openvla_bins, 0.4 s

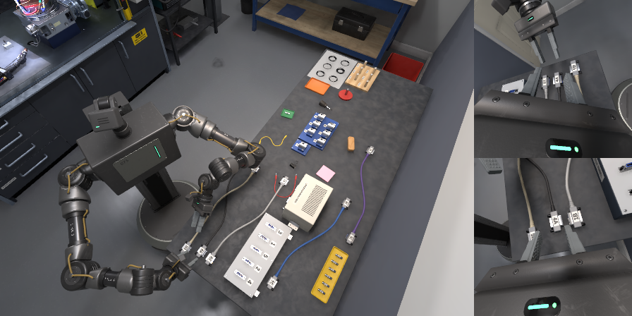R -206 438 1196, 42 -8 91, 80 50 -32, 45. L -179 303 1192, -28 96 7, -52 -21 83, 44. Base. Camera 1332, -2 -52 -85

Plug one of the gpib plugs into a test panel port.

137 135 152 123 123 126 104 128 128 128 128 128 128 103 128 128 128
